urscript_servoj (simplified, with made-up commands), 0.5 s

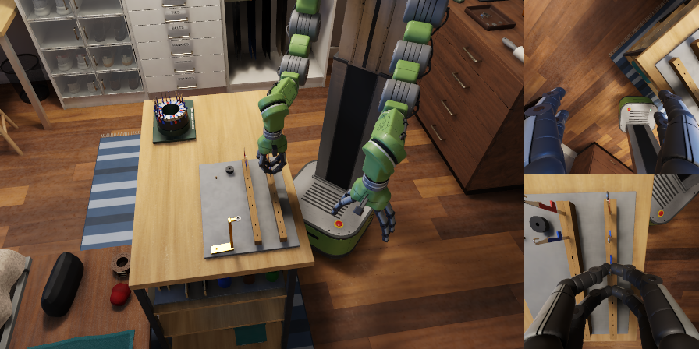R joints -20 18 27 63 128 138 13, 543 -21 921, 0 0 -100, -69 72 0, 0, tips 18 -7 146, 18 5 146, -18 5 146, -18 -5 145. L joints 13 49 20 40 126 140 -157, 654 346 1038, 0 0 -100, 0 -100 0, 126, tips 18 74 147, 18 -74 147, -18 -74 147, -18 74 147. Torso joints 777. Base. Camera 1329 492 1908, -55 -39 -74, -58 82 0
right: servoj([-0.3414, 0.3086, 0.4706, 1.1048, 2.2372, 2.4051, 0.2349])
right: rq_move(255)
right: set_thumb([0.018, -0.007, 0.146])
right: set_index([0.018, 0.005, 0.146])
right: set_middle([-0.018, 0.005, 0.146])
right: set_ring([-0.018, -0.005, 0.145])
left: servoj([0.2331, 0.8465, 0.3552, 0.6955, 2.1924, 2.4404, -2.7465])
left: rq_move(0)
left: set_thumb([0.018, 0.074, 0.147])
left: set_index([0.018, -0.074, 0.147])
left: set_middle([-0.018, -0.074, 0.147])
left: set_ring([-0.018, 0.074, 0.147])
set_torso([0.777])
set_base([0.000, 0.000, 0.0000])

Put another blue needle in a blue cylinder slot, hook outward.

right: servoj([-0.3406, 0.2970, 0.5340, 1.0961, 2.1754, 2.4883, 0.1728])
right: set_thumb([0.019, 0.019, 0.130])
right: set_index([0.018, -0.031, 0.120])
right: set_middle([-0.018, -0.030, 0.120])
right: set_ring([-0.018, 0.029, 0.120])
left: servoj([0.2331, 0.8454, 0.3564, 0.6961, 2.1917, 2.4413, -2.7471])
set_base([0.000, 0.000, -0.0003])
